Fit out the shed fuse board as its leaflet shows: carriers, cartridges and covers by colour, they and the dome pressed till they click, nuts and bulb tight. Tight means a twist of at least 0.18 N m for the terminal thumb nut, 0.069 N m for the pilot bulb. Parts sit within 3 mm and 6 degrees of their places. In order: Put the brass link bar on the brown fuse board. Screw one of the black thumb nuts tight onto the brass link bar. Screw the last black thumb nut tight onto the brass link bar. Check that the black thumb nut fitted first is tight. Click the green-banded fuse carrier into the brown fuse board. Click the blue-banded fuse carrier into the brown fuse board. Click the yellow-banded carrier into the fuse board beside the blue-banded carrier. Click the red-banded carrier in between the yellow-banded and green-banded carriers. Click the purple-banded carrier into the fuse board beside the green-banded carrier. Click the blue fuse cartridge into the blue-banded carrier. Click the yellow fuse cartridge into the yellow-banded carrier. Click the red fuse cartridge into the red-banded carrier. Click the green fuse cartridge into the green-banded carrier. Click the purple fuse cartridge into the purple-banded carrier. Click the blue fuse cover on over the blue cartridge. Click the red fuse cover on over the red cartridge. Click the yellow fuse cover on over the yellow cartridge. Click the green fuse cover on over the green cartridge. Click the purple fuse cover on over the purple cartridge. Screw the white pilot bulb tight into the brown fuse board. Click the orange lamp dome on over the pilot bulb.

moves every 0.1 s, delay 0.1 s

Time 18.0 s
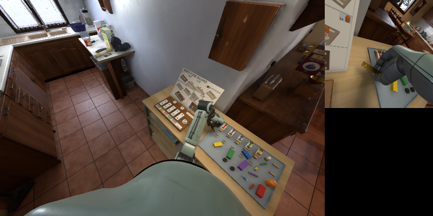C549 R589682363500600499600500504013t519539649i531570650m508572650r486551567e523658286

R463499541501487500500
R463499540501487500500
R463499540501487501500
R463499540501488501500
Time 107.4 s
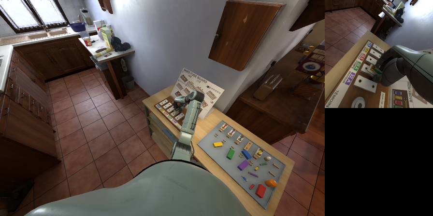C549 R529679396501600500443501582022t519535648i530576649m508576650r486551567e522652298

hold
hold
R495506504500496501500
R489511507500493501500m499481491
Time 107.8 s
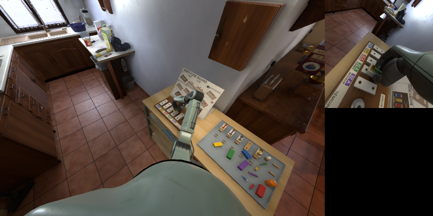C549 R528679396500600500441500581022t519535648i530576649m508576650r486551567e522651299

R492508505500495500500
R497502501
hold
hold
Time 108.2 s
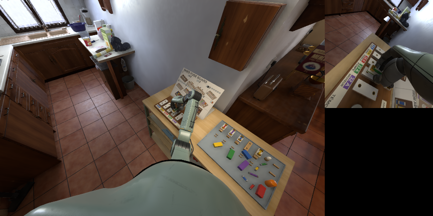C549 R526682397500600500437500578022t519535648i530576649m509576650r486551567e522651300

hold
hold
hold
hold
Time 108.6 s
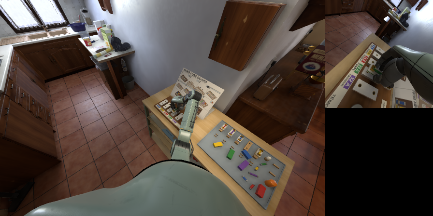C549 R526682397500600500437500578022t519535648i530576649m509576650r486551567e522651300

R500504500
R500509501
R500509501
R500506501
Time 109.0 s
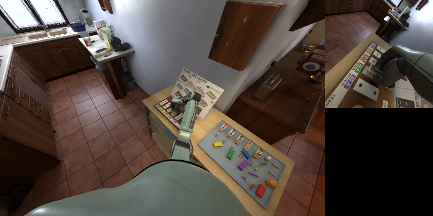C549 R526685398500600500437500578022t519535648i530576649m509576650r486551567e522651299

R500505500
R500506500t502530490i499488497
R500508500
R500510500
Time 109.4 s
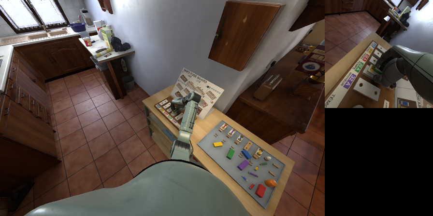C549 R526686398500600500437500578022t519535648i531576650m509575650r486551567e522651299

R500510500
R500512500
R500514500
R500515500
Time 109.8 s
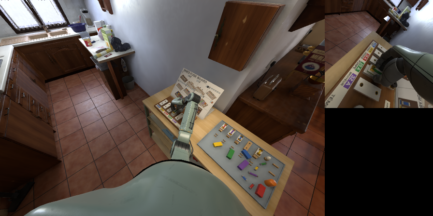C549 R526688399500600501437499578022t519534649i531575650m509575650r486551567e522652300

R500512500t504532488i498487495m498484493
hold
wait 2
R500507500t503524493i498491497m499488496
R500502500t501508498i499497499m500496499
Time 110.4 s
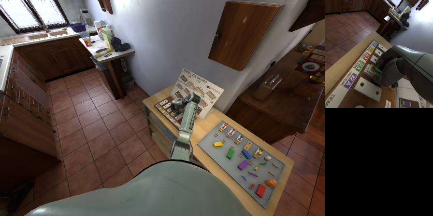C549 R526688399500600501437499578022t519534648i531575649m508575649r486551567e521652300

R500501500t500499500i501500500m501500500
R500500500i501500500m500501500
R501493499500500500500i500501500
R502484499t500500499m499501500
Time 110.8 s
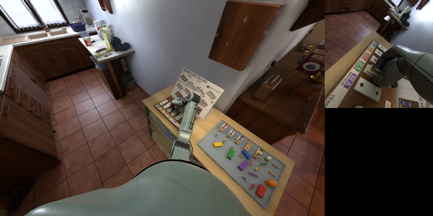C549 R526688398500600500437500578025t519532648i532576649m509576650r486551567e521652299

R510475495500505500500t500498500i499503500m500502499
R521473489500510500500t500494500i500507500m500508499r500499503
R534482482500514500500t500491501i500511501m500511500r500499506
R544494476499517500500t500489500i500512500m500513500r501499506
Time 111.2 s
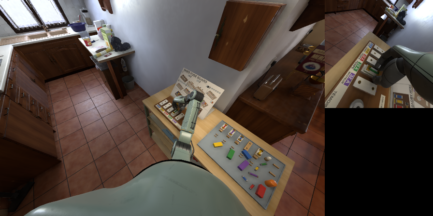C549 R530678395500600501443500582030t519530648i531580649m508579649r486551568e523652298

R548500474499518500500t501489500i500513500m500512500r501499507
R548501475500518500500t501489500i500512500m500511500r501499506
R548502475500519500500t500491500i500510500m500509500r500499505
R548503475499519500500t500494500r500499503
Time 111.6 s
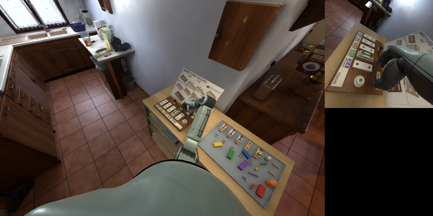C549 R553677383500600501470499596062t520516648i531597650m508596649r487549577e529657287

R549502475499519499500
R548502475499518499500
R548502475500518499500
R548502475500518500500
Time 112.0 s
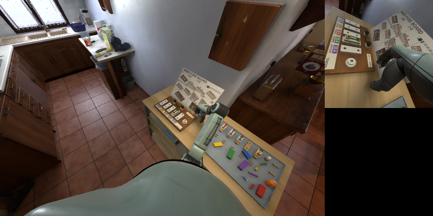C549 R575678372500600500499500600070t519512648i531601650m508600649r487548579e533658280

R548502475499519500500
R548502475499519499500
R548502475500518499500
R547501475500518499500
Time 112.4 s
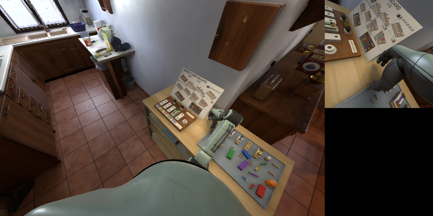C549 R593678362499600500524500597070t519512648i531601650m508600649r487548579e537658277

R548501475499519499500
R548501475499519499500
R548502475500518499500
R548502475500518499500
